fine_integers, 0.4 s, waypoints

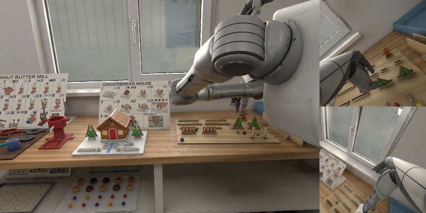R 539 -56 1395, 17 28 -94, 98 4 19, 104, tips 9 -10 133, 25 112 135, 7 113 135, -11 113 131. L 592 -104 961, 6 0 -100, -99 11 -6, 15, tips 15 -29 134, 16 -73 135, 7 -47 80, -11 -44 71. Base. Camera -309 477 1281, 95 -15 -27, -16 -99 -2
53885,-5590,139504,-20709,-22187,-5056,10370,876,-996,13308,2489,11223,13492,652,11268,13535,-1138,11307,13135,59206,-10418,96068,-20697,23095,-614,1468,1503,-2896,13394,1626,-7295,13541,701,-4673,7985,-1078,-4358,7106,0,0,0

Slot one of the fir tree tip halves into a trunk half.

53887,-5597,139504,-20717,-22202,-5042,10370,877,-993,13308,2491,11221,13493,655,11266,13535,-1140,11305,13136,59256,-10265,95056,-20696,23097,-611,1468,1535,-2900,13398,1634,-7311,13465,663,-4687,7959,-1079,-4389,7035,15,-19,5
